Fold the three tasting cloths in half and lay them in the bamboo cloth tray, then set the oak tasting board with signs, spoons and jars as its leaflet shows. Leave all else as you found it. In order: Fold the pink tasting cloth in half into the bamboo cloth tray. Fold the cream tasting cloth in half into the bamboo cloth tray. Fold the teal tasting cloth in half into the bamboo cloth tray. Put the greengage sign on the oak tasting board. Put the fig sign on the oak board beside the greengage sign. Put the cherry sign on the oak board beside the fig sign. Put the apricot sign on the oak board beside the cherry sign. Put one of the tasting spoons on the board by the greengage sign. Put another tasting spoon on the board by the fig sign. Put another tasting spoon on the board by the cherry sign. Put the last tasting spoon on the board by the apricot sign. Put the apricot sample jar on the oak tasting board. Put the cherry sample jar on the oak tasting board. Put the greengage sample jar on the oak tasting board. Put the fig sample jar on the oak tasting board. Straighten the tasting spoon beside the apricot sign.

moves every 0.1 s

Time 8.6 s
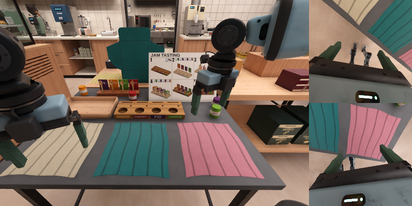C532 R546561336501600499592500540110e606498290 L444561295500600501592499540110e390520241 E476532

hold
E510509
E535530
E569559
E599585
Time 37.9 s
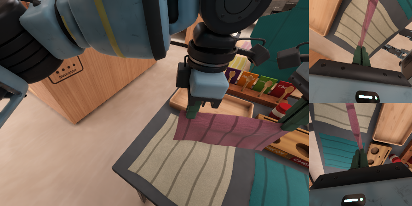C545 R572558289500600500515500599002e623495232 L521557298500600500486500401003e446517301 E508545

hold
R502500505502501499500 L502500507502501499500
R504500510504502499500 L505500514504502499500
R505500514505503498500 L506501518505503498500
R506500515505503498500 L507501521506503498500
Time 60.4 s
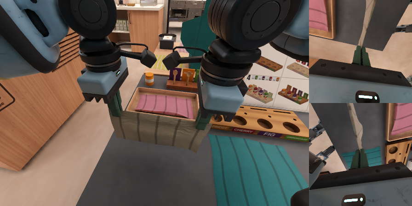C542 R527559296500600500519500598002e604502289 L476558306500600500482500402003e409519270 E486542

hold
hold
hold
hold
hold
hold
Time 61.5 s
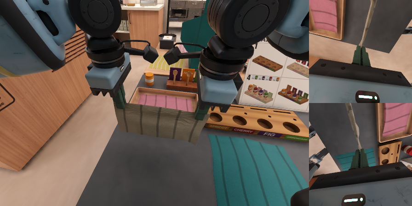C542 R528559305502600508519492598002e604502289 L477558315501600508482509402003e412519271 E486542

R506500530509500498500 L506500530509500498500e508499503
R506500533510500499500e502505502 L506500533510500498500e509501504
R506500535510500499500 L506501534510500498500
R506499536510500498500 L507500536511500499500
R507499536511500498500 L507500537511500499500
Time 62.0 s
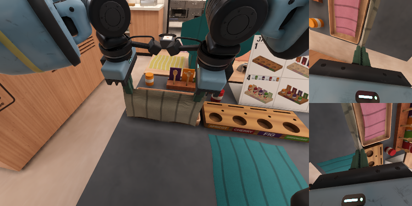C542 R532560323505597525518474595002e604503290 L481558333505597526482526405003e417520274 E486542

R507499537512500498500 L507500537511500498500
R507500538512500498500e500505503 L507500537512500497500
R506500538511500498500 L507500537512500498500
R507500537511500498500 L507500537511500498500
R507499536511500498500 L507500536511500498500e516503505
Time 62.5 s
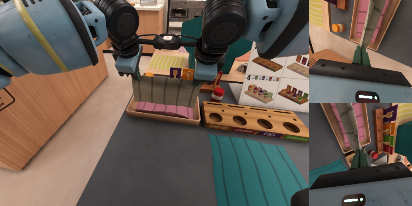C542 R536559343509589545516455588002e603505291 L485558353508589544484545412003e425523276 E486542

R506499535510500499500 L507500535511500498500e516502504
R506500533510500499500 L506500533510500498500
R506500531510500498500 L506501531509500498500
R505500528509500498500 L506500529509500498500
R505499526508500499500 L505499526508500499500
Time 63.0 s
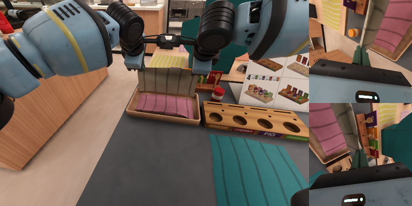C542 R539559361512579560514439578002e601507293 L488558370511580559485560422003e434525278 E486542

R505500523507500499500 L505500522507500499500
R503500519505500499500 L504500519506500499500
R501500511503500500500 L502500511504500499500
hold
hold
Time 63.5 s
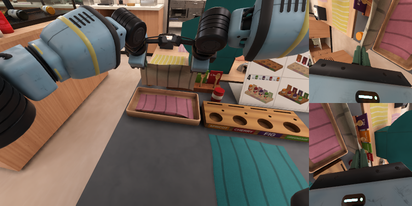C542 R541559369512574566514433573002e600508294 L490558378512574566486567427003e440528279 E486542

hold
hold
hold
hold
hold
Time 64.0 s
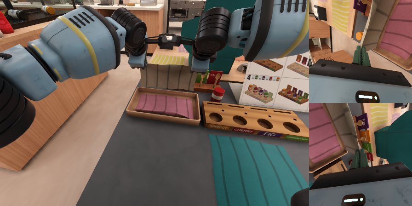C542 R541559369512574566514433573002e600508294 L490558378513574566486567427003e440528279 E486542

hold
R500511500e501507503 L500511500
R500522499e502510504 L501522499
R500525498e501512505 L500526498
R500521497e502509503 L499521497
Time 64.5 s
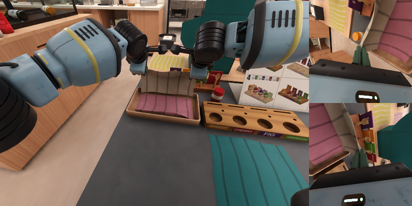C542 R541567368512575566514433573002e601512296 L490565378512574566486567427003e438531279 E486542

R499514494 L499515494
R499509492 L499510492
R498508490498500500500 L497507490498500501500
R498509488497500500500 L497509488496500501500
R497510486496500501500 L498511486496500501500
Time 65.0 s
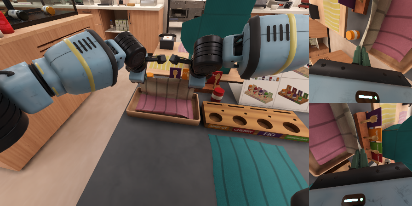C542 R540573364512576564514435575002e601513296 L489571373512576564486565425003e433533279 E486542

R497512485496500501500 L497512484496500500500
R497514484496500501500 L497513483496500500500
R497515483496500501500 L496514483496500501500e488501498
R497516483496500500500 L497516483496500501500e489501498
R497516483495500500500 L497516483496500501500e491502499
